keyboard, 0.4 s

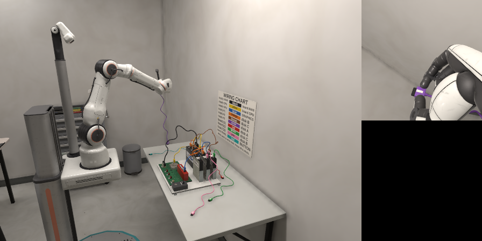R -183 233 1813, -58 10 81, 81 1 58, 7, tips 25 46 154, 26 85 156, 9 64 89, -14 60 80, -31 60 72. Base. Camera 814, 0 29 96, 100 1 0

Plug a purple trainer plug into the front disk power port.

> x7
